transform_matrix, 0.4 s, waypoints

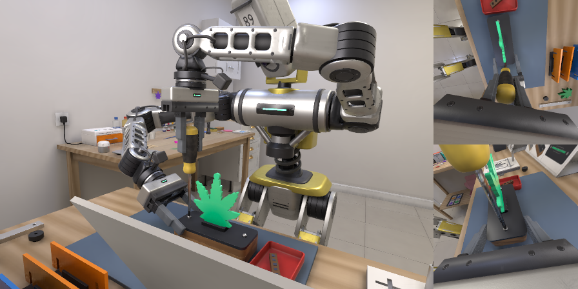R 433 -53 45, -4 87 -50, 100 5 0, 76. L 432 -61 212, 1 1 -100, 94 -34 1, 29. Base. Camera 839 275 314, -82 -54 -18, -55 83 3
right matrix: -0.028 0.999 -0.043 0.433 0.498 0.051 0.866 -0.053 0.867 0.003 -0.499 0.045; gripper: 0.076
left matrix: 0.344 0.939 0.013 0.432 0.939 -0.344 0.007 -0.061 0.011 0.010 -1.000 0.212; gripper: 0.029
base: 0.000 0.000 0.000

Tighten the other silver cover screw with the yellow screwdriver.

right matrix: -0.031 0.998 -0.046 0.433 0.497 0.055 0.866 -0.053 0.867 0.004 -0.498 0.046; gripper: 0.066
left matrix: 0.967 0.254 0.014 0.432 0.254 -0.967 -0.005 -0.059 0.012 0.008 -1.000 0.209; gripper: 0.019
